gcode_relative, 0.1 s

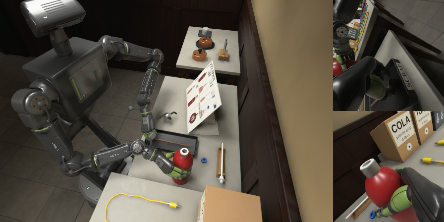R 579 -24 143, 65 64 -42, 71 -71 1, 91, tips 14 -4 125, 20 105 123, 4 100 127, -13 102 123, -28 105 101. L 339 108 39, 41 8 -91, -25 97 -2, 16, tips 15 -25 124, 15 -69 126, 7 -44 73, -10 -40 66, -21 -39 60. Base. Camera 695 -473 966, -29 63 -72, 91 42 1

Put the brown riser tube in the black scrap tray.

T1 G91 G1 X0.0 Y0.0 Z0.0 A0.0 B0.0 C0.0 S94.7
T1 M100 (thumb) 0.0 -2.4 -0.2
T1 M100 (index) 0.0 2.2 -0.1
T1 M100 (middle) 0.0 2.1 0.0
T1 M100 (ring) 0.0 2.1 -1.0
T1 M100 (little) 0.0 2.0 -1.0
T2 G91 G1 X4.7 Y4.8 Z17.1 A-0.2 B0.6 C2.5 S16.2
